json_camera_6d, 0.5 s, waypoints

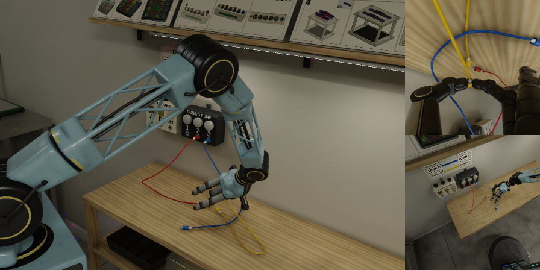R 72 238 1391, -36 51 78, -91 -1 -42, 6, tips 0 -21 159, 30 107 171, 0 9 162, -30 99 175. Base. Camera 1632, 5 -93 -37
{"arm": {"position": [0.072, 0.238, 1.391], "rotation": [0.208, 0.858, -0.470, -0.908, -0.009, -0.420], "gripper": 0.006, "thumb": [0.000, -0.021, 0.159], "index": [0.030, 0.107, 0.171], "middle": [0.000, 0.009, 0.162], "ring": [-0.030, 0.099, 0.175]}, "base": [0.000, 0.000, 0.000]}

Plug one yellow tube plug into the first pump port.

{"arm": {"position": [0.045, 0.115, 1.354], "rotation": [0.129, 0.861, -0.491, -0.951, -0.033, -0.308], "gripper": 0.000, "thumb": [0.000, -0.003, 0.149], "index": [0.030, 0.101, 0.174], "middle": [0.000, -0.017, 0.143], "ring": [-0.030, 0.097, 0.176]}, "base": [0.000, 0.000, 0.000]}
